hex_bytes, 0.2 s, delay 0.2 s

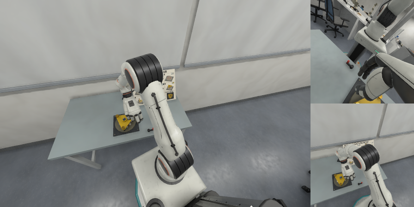R -137 700 436, 1 100 -1, 42 -1 -91, 31, tips 21 40 177, 34 93 178, 9 93 177, -14 58 93, -30 56 85. Camera 804, 0 77 64, 100 0 0

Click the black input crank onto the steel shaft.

8A793A9057DD7FF898C5A800800800800800800800800800800800800800800800
